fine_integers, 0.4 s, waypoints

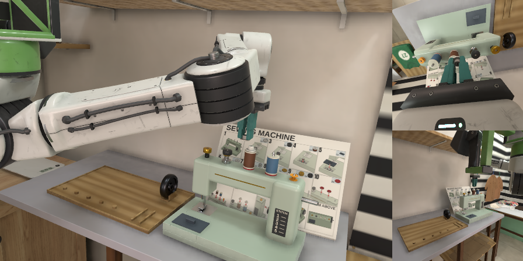R 853 -189 313, 0 0 -100, -13 99 0, 13. Base. Camera 126 -556 540, 78 57 -27, 60 -79 6
85343,-18909,31260,2061,-31311,-48,1305,0,0,0

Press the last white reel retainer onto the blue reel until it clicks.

87970,-26279,33421,2059,-31336,53,747,-4,0,-1
